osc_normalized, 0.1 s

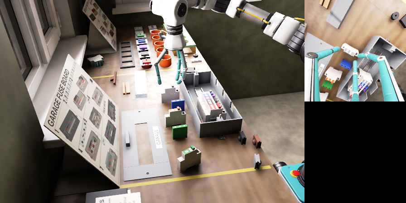R 641 -206 101, -1 0 -100, -100 -3 1, 51, tips 0 -65 200, 13 8 199, -13 8 200. Base. Camera 821 768 666, -7 -83 -56, -99 12 -6

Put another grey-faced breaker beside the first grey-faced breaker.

[0.000, 0.000, 0.000, 0.000, 0.000, 0.000, 0.42, 0.000, 0.000, 0.000, 0.000, 0.000, 0.000, 0.000, 0.000, 0.000, 0.000, 0.000, 0.000]
